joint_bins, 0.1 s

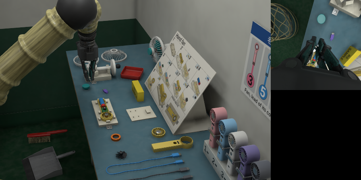R joints 140 27 44 116 -53 -60 -11, 634 -77 117, 0 1 -100, 95 -32 0, 10. Torso joints 474. Base. Camera -120 -1375 929, 53 68 -51, 79 -61 2

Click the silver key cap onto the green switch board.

130 135 122 133 122 129 129 0 129 128 128 128
